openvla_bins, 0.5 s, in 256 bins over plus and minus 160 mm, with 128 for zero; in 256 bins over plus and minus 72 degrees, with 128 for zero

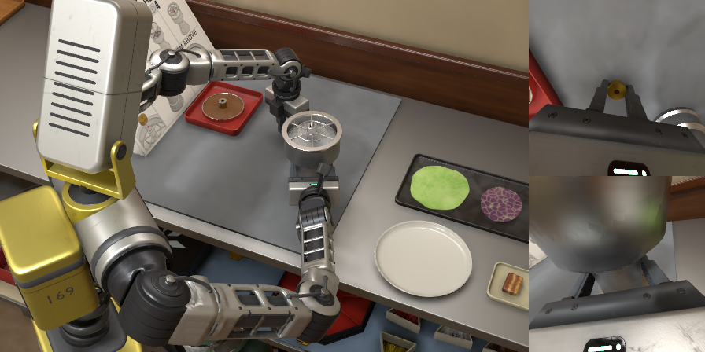R 110 -22 1666, 1 -57 82, 100 -2 -2, 74. L 58 -114 1824, 4 71 71, 67 51 -54, 30. Base. Camera 1250, -3 -71 -71

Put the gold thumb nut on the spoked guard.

128 128 128 128 128 128 149 127 72 61 126 92 92 0 128 128 128
